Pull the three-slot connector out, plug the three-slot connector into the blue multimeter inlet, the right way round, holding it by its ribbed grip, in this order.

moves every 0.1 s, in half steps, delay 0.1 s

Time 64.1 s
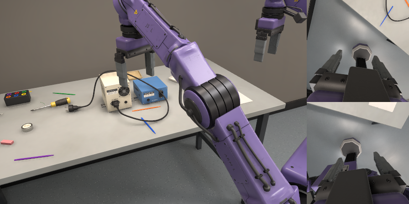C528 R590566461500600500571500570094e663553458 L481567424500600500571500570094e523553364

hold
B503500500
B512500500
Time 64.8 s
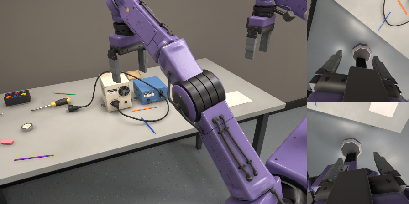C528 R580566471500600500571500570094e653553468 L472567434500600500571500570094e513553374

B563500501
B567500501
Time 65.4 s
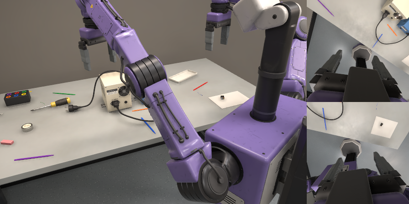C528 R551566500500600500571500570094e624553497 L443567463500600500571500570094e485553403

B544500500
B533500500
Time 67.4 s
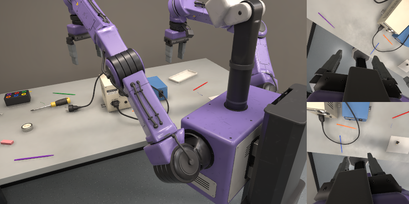C528 R510585508490599510580502559058e593558517 L432567473500600500571500570094e475553413

R391568492508514515500e426518507
R393568492510514514500e425520503
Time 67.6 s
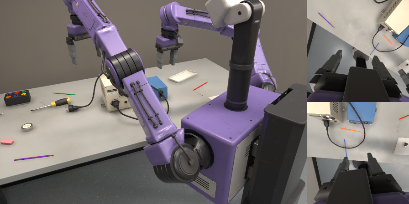C528 R500591507487598513583504556058e586560518 L432567473500600500571500570094e475553413

R395570493510514514500
R395570493510514514500
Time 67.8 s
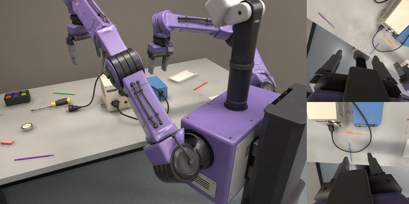C528 R491597506484597517585505552058e579562518 L432567473500600500571500570094e475553413

R394570495510514516500
R396572497510514516500e420530486
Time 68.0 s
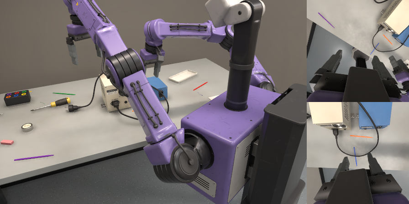C528 R482604506481596520587507549058e572563516 L432567473500600500571500570094e475553413

R395572499510514516500e419534484
R396574502508514513500e419538478
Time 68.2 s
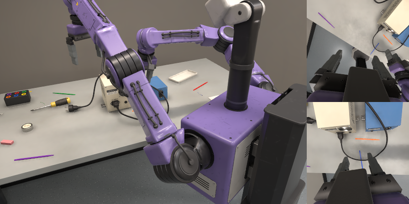C528 R472610506478595524589509545058e565566515 L432567473500600500571500570094e475553413

R398574504508514513500e421538472
R402578510510514514500e425544471
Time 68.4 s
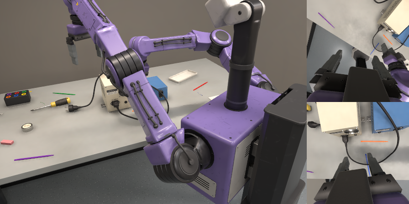C528 R463617506476593527590511541058e557569513 L432567473500600500571500570094e475553413

R406576516510514514500e432546471
R426566520508510513500e446540478
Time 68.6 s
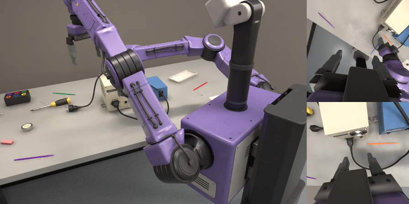C528 R455624507474592531592513538058e551574510 L432567473500600500571500570094e475554413

R449550521507508511500e465532486
R474530517
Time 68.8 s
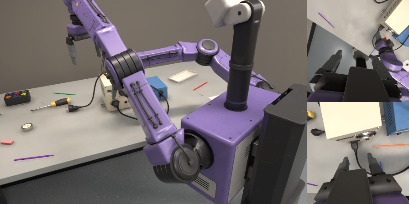C528 R449629509472590533592515536058e547577508 L432567473500600500571500570094e475553413

R488514511
hold
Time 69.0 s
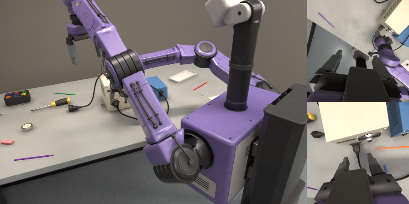C528 R448630511472590534592516535058e546578508 L432567473500600500571500570094e475553413

hold
hold
R499508504497500509497
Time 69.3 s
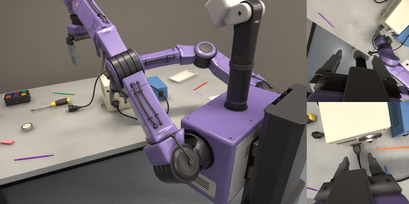C528 R448631511471589534592516535058e546578508 L432567473500600500571500570094e475553413

R497516509494500519494
R493526515489502528500
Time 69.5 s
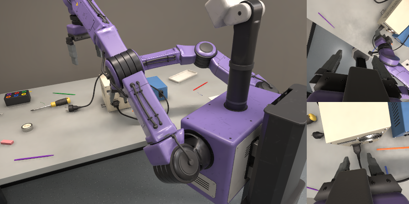C528 R447632511467589533591521535052e548578510 L432567473500600500571500570094e475553413

R490530518487500532497
R486534516487500534500
